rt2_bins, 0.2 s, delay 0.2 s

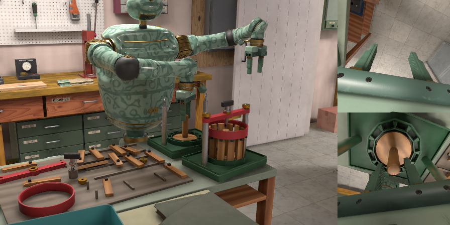R 385 -1 137, 0 0 -100, 41 -91 0, 41. L 406 427 301, 0 0 -100, 3 100 0, 66. Base. Camera 1511 -1031 570, -74 62 -26, 64 77 1

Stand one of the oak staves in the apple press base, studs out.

0 129 127 172 128 128 139 159 127 103 127 128 128 102 162 128 128 128
